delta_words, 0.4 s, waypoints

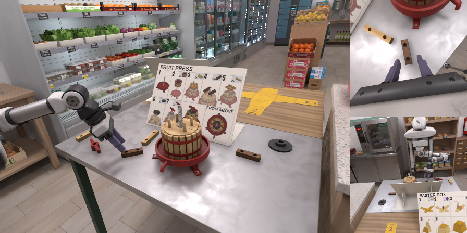R -224 391 615, 44 89 11, 24 0 -97, 44. Camera 449, -3 43 90, 100 7 0

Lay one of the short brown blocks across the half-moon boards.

R right 5 down 33 away 7 cw 1 tipleft 1
